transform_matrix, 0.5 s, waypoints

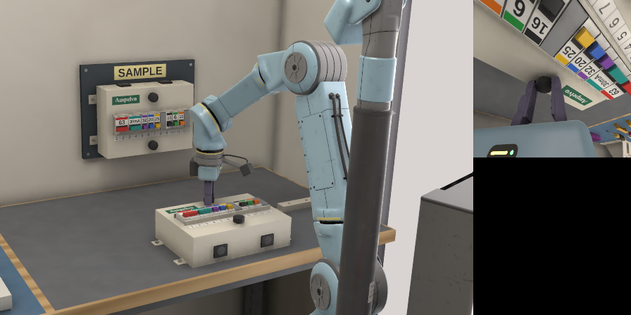R 495 -82 86, 0 0 -100, -57 82 0, 23. Base. Camera -511 980 621, 63 -72 -28, -75 -66 4
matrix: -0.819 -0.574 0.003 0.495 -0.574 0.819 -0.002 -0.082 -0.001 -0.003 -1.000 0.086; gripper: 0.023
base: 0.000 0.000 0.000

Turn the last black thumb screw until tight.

matrix: -0.909 0.416 0.000 0.507 0.416 0.909 -0.003 -0.081 -0.001 -0.003 -1.000 0.086; gripper: 0.019
